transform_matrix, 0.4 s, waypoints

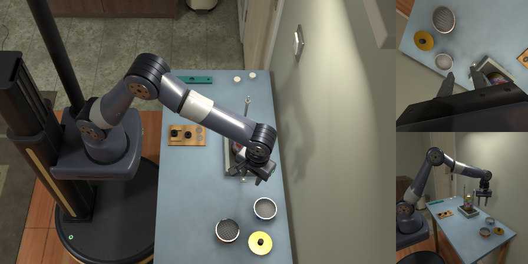R 556 -182 163, 0 1 -100, -80 59 0, 40. Base. Camera 390 -737 1284, 0 54 -84, 100 1 1
matrix: -0.595 -0.804 0.000 0.556 -0.804 0.595 0.007 -0.182 -0.005 0.005 -1.000 0.163; gripper: 0.040
base: 0.000 0.000 0.000

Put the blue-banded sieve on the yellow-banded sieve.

matrix: -0.595 -0.804 0.005 0.614 -0.804 0.595 0.003 -0.231 -0.005 -0.003 -1.000 0.106
